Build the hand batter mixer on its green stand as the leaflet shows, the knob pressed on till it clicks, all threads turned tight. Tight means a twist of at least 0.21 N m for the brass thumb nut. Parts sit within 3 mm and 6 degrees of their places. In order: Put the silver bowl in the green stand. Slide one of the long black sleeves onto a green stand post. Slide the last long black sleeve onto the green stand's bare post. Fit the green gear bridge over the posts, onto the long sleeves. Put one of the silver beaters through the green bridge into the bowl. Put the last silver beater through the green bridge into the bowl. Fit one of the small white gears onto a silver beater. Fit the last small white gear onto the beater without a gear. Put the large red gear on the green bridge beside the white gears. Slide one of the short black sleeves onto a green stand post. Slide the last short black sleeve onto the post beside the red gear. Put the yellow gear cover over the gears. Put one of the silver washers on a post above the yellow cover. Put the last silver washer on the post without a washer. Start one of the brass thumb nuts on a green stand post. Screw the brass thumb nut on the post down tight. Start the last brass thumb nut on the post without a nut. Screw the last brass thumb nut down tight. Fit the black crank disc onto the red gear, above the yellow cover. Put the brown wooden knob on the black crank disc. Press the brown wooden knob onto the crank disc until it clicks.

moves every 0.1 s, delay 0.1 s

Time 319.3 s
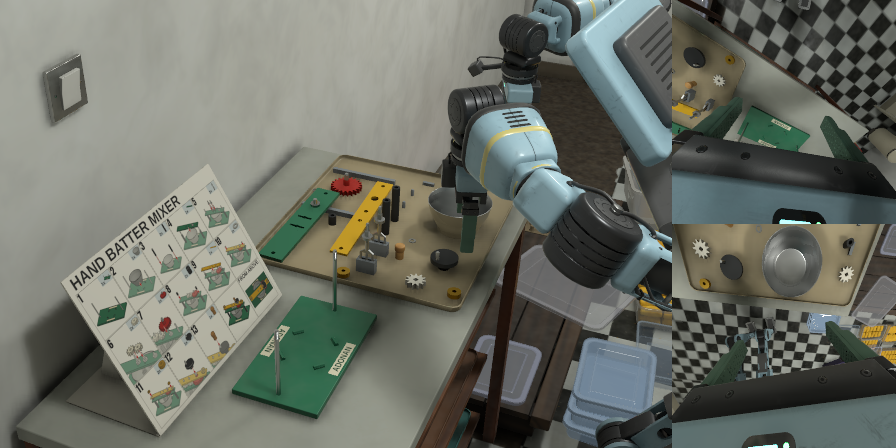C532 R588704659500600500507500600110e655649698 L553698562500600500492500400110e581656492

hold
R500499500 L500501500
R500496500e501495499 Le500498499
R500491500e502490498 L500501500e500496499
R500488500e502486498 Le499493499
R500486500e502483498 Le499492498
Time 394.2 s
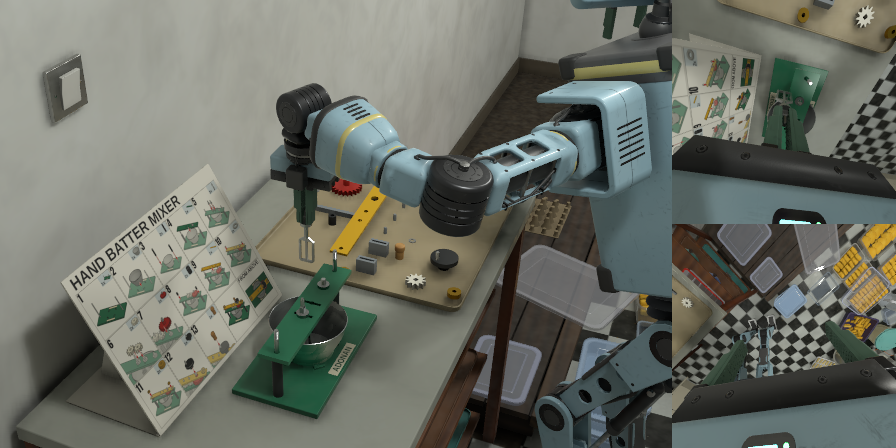C532 R667683755500600501577500564110e741623730 L486710586500600500592501461007e545667537

L507499457
L504508475
L501515491
L499513500
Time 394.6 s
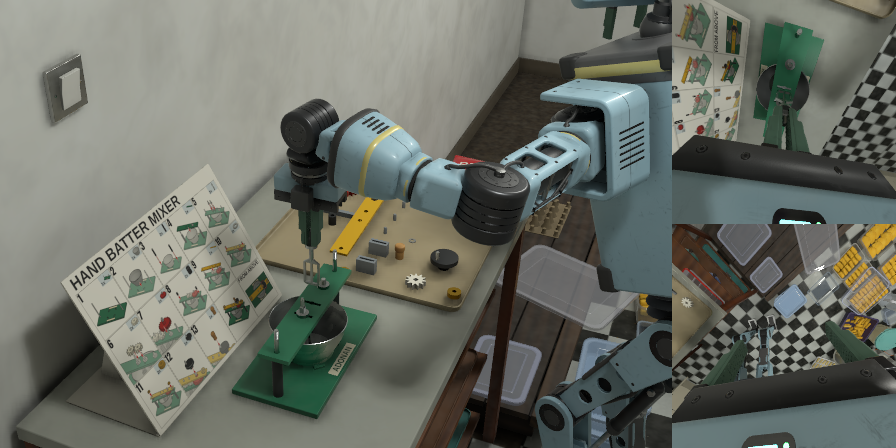C532 R667683755500600501577500564110e741623731 L489709567499600500593501462007e555664528

L499508501
hold
hold
hold
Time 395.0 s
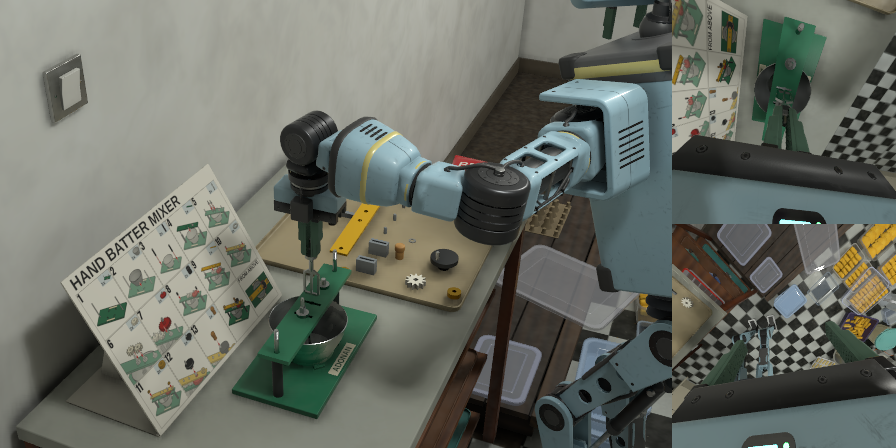C532 R667683755500600501577500564110e741623731 L489713567500600500593500462007e555664528

hold
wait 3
L500507501499500500500
L500513501
L500511501499500500500
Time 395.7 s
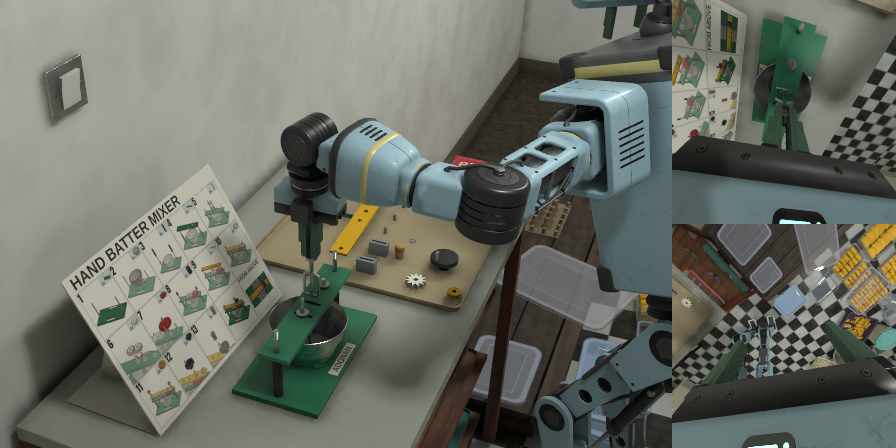C532 R667683755500600501577500564110e741623731 L489715568500600499593500462007e555664528

hold
hold
hold
L500500499
L500501499
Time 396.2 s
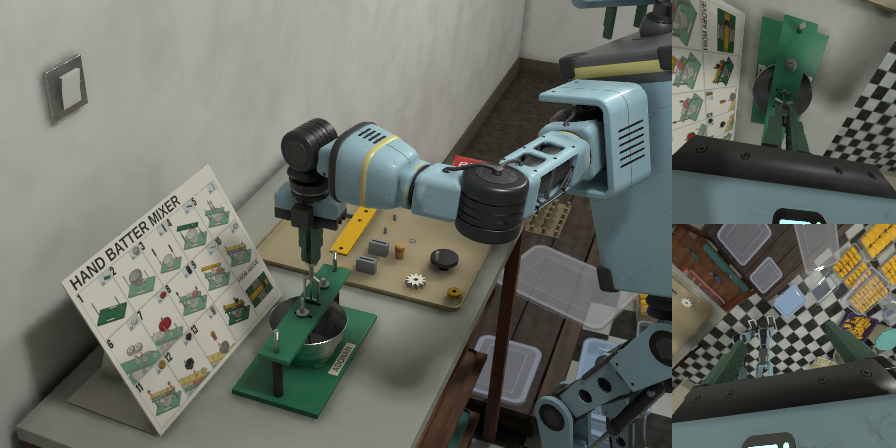C532 R667683755500600501577500564110e741623731 L489717568499600499593500462007e555664528

L500503499
L500504500
L500504500
L500504500
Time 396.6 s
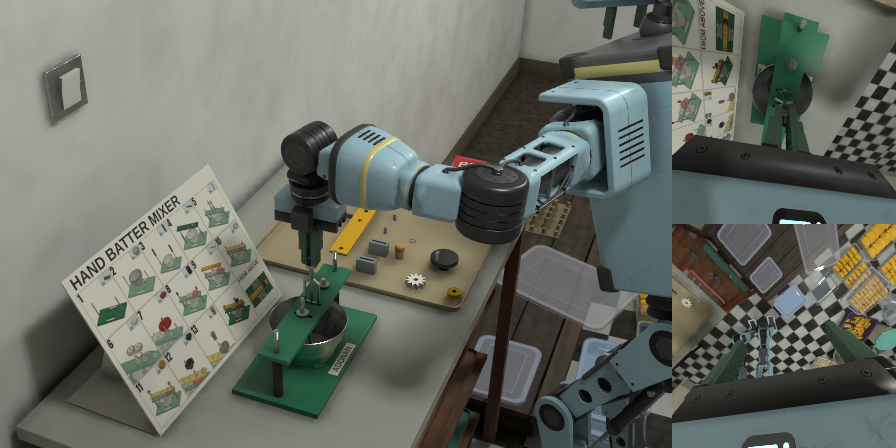C532 R667683755500600501577500564110e741623731 L489718567499600499593500462007e555664528

L500503500
hold
hold
hold
L500511500
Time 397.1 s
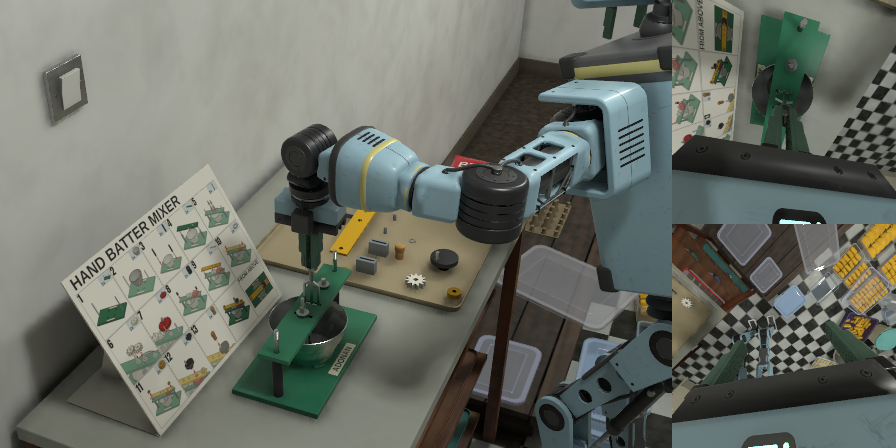C532 R667683755500600501577500564110e741623731 L489719567499600499593500462007e555664528

L500522500e499505500
L500529500
L499528501
L500524500
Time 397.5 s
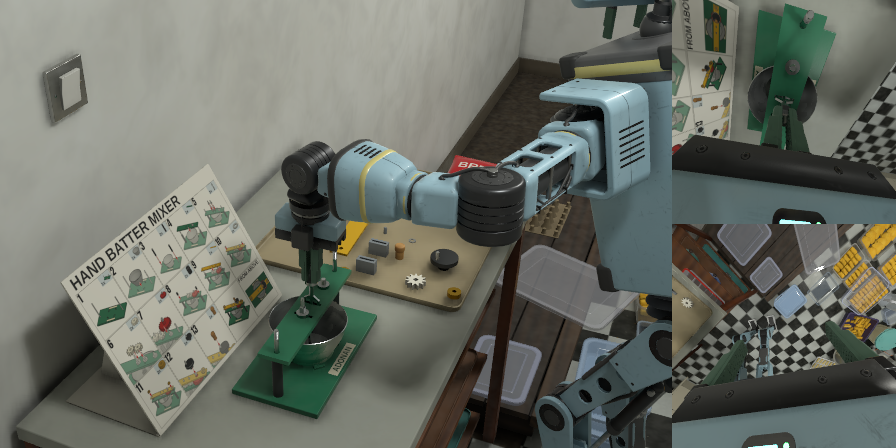C532 R667683755500600501577500564110e741622730 L489729567500600499593500462007e555665528

L500519500
L500516500
L500513500
L500508500
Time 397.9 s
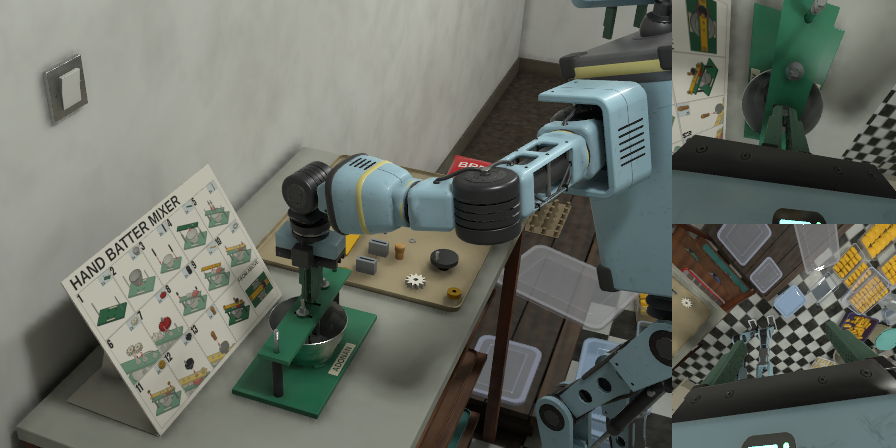C532 R667683755500600501577500564110e741622731 L489736568500600499593500462007e554666529

hold
hold
L500500500500500500511
hold
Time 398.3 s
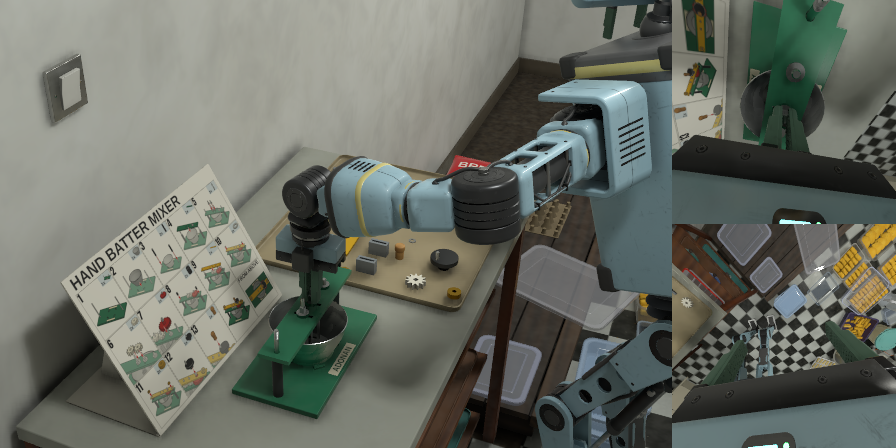C532 R667683755500600501577500564110e741622731 L489738568499600499593500462007e554666529

hold
hold
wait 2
L500488500
L501474501
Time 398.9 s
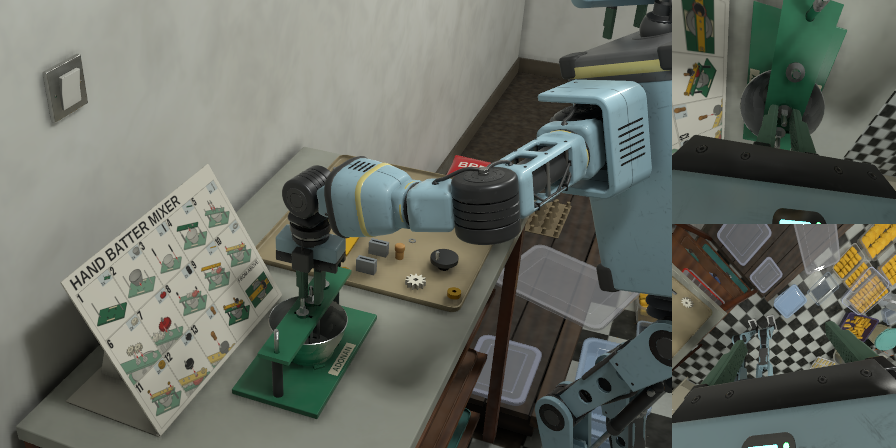C532 R667683755500600501577500564110e741622731 L489738568499600499593500462018e554666529

L504458505500501500500e504499497
L508452512500502500537e503500498
L519467528500504500500
L529491543499506500500
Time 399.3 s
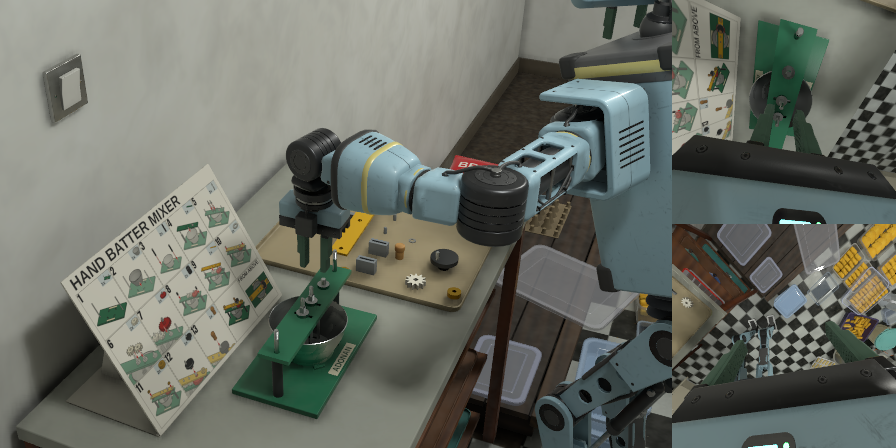C532 R667683755500600501577500564110e741622731 L491720571499600499592501460035e555665528

L533506551499507500500
L534513552500507499500e487504510
L534515552500506499500e484509511
L534516552501507499500
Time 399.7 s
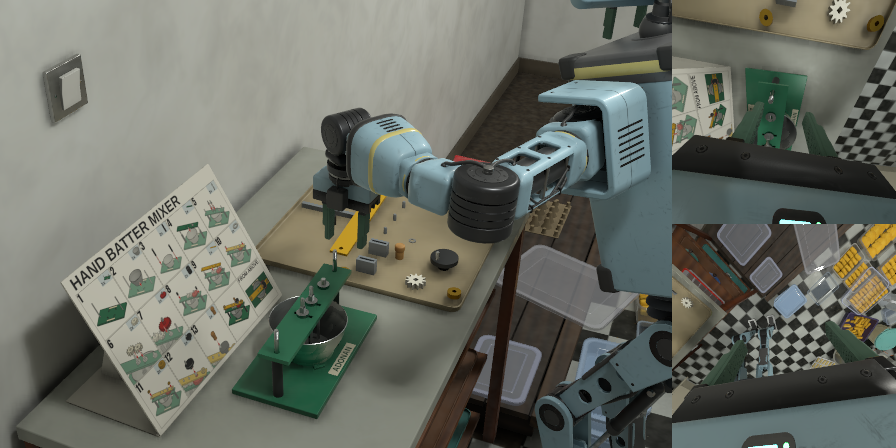C532 R667683755500600501577500564110e741623730 L506723593499600498587500451055e553665530

L534515552501507500500
L535516551500507499500
L534514551500507500500
L534514551500507500500
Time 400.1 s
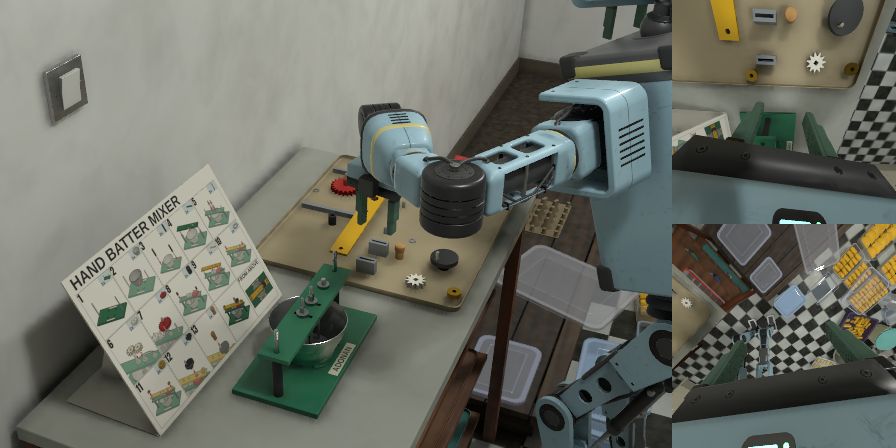C532 R667683755500600501577500564110e741622731 L521729615499600498582500443055e543669539

L534515551500507500500
L533515551500507500500
L534515551500506500500
L534515552501506499500e479520558
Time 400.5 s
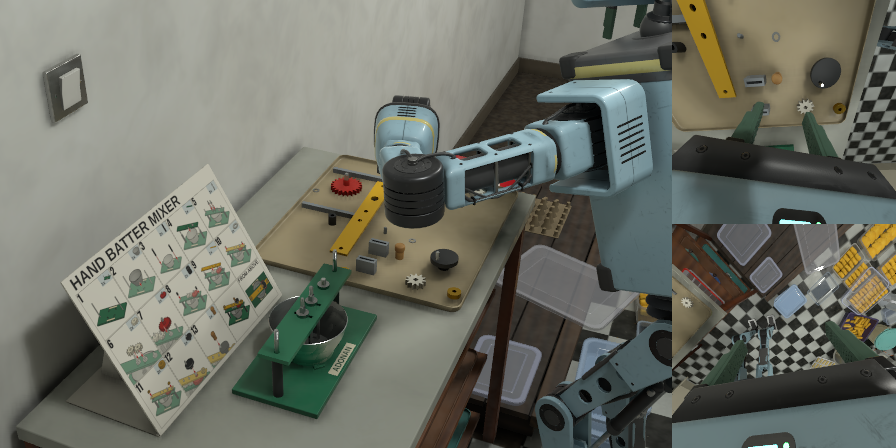C532 R667683755500600501577499564110e741622731 L536736637499600498576500434055e530676558

L534515551501507499500e484518562
L533514551500507500500e488518563
L534514551500507500500e494519565
L534514552501507500500e501518564
